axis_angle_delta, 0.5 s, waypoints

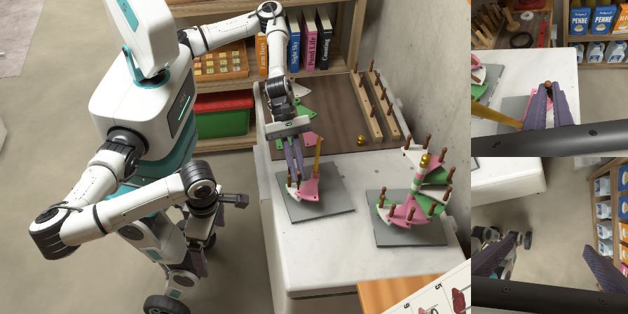R 338 -380 254, 0 0 -100, 0 -100 0, 128. L 492 -55 163, 36 -62 -69, -87 -49 -1, 11. Base. Camera 603 -910 1248, -21 62 -76, 96 26 -6

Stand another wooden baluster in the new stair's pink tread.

right position: 0.0 0.0 0.0
left position: 0.1 0.1 -0.7; rotation: 0.48 0.87 -0.05 0.1; gripper: 0.9
base: 0.0 0.0 0.0
